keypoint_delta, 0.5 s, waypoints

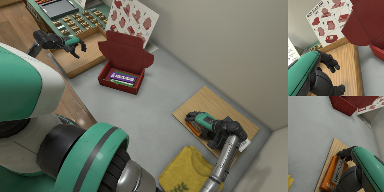R 292 713 255, -1 100 3, -59 -3 81, 96, tips 15 -15 122, 21 108 123, 4 109 124, -13 109 121, -28 106 101. L -337 601 649, 8 98 16, -45 17 -88, 37, tips 15 -21 125, 23 -73 126, 7 -73 125, -10 -40 67, -21 -39 60. Base. Camera 734, 4 85 52, 100 -4 0

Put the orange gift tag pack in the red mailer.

R500502500500500501500500501i500500500m500500500r500500500l500500500 L500500500498501496502499504t500500500i500500500m500500500r500500500l500500499 B500500500
